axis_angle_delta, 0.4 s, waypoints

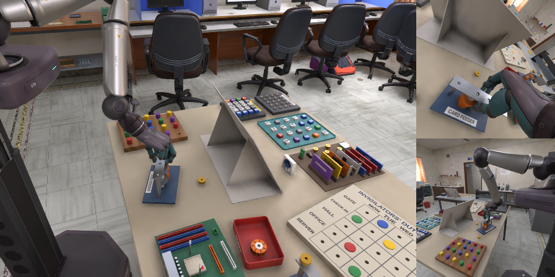R 462 42 119, 4 0 -100, 100 -2 4, 25, tips 15 24 124, 24 64 126, 6 65 125, -11 42 56, -22 42 51. Camera 604 -729 749, 1 82 -57, 100 1 4

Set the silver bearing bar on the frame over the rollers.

position: 0.0 0.0 -0.7; rotation: 0.93 -0.37 0.00 0.6; gripper: 1.0; thumb: 0.2 1.9 -0.5; index: -0.2 -1.1 -0.3; middle: 0.0 -0.7 -0.2; ring: 0.0 0.0 0.0; little: 0.0 0.0 0.0
